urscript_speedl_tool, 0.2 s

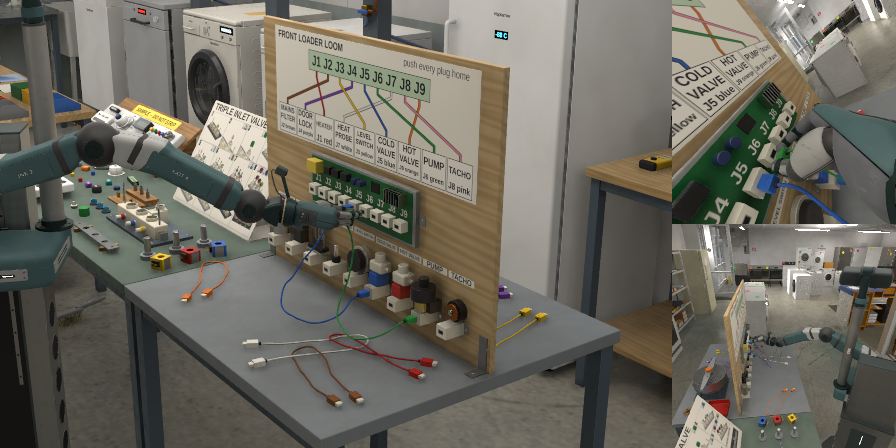R 38 738 2189, 78 15 61, 60 10 -80, 4, tips 10 31 124, 16 57 125, 7 45 62. Base. Camera 995, 0 33 94, 100 1 0

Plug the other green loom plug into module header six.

speedl(in_tool([0.004, 0.003, -0.009, 0.00, 0.00, 0.00]), a=5)
rq_move(255)
set_thumb([-0.002, -0.015, 0.008])
set_index([-0.006, 0.009, 0.011])
set_middle([0.000, 0.000, 0.000])
set_base([0.000, 0.000, 0.00])
